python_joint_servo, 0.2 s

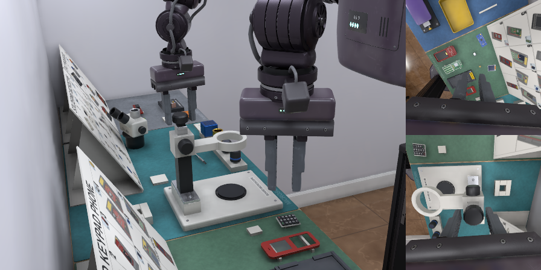R joints 119 36 -127 105 -66 17 -118, 481 -186 246, 0 0 -100, 100 5 0, 46. L joints 128 51 -126 108 -78 21 23, 466 268 310, -1 0 -100, 88 -47 0, 20. Torso joints 822. Base. Camera 719 718 595, -28 -88 -39, -95 32 -4
right.servo_j([2.077, 0.629, -2.220, 1.829, -1.146, 0.304, -2.062])
right.gripper.move(0.046)
left.servo_j([2.235, 0.884, -2.195, 1.878, -1.368, 0.362, 0.406])
left.gripper.move(0.020)
torso.move(0.822)
base.move(0.000, 0.000, 0.000)

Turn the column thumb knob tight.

right.servo_j([2.080, 0.625, -2.226, 1.829, -1.141, 0.306, -2.477])
left.servo_j([2.234, 0.884, -2.195, 1.878, -1.367, 0.361, 0.407])
